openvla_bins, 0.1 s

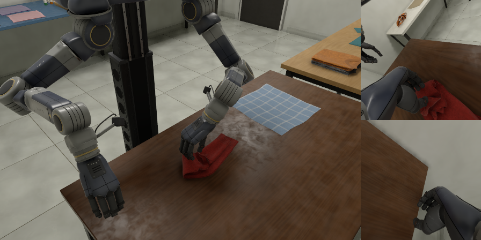R -174 211 702, 1 81 59, 59 47 -65, 28, tips 15 25 124, 21 69 125, 4 68 125, -12 69 122, -28 71 109. L 47 103 929, 9 80 60, 95 -25 19, 21, tips 15 -29 124, 21 -65 125, 4 -65 125, -12 -65 122, -28 -67 109. Base. Camera 835, -1 -81 -59

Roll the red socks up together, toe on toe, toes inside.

128 128 128 128 128 128 76 128 128 128 128 128 128 128 128 128 128 128 128 128 128 128 120 128 126 131 140 124 56 128 128 128 128 128 128 128 128 128 128 128 128 128 128 128 128 128 128
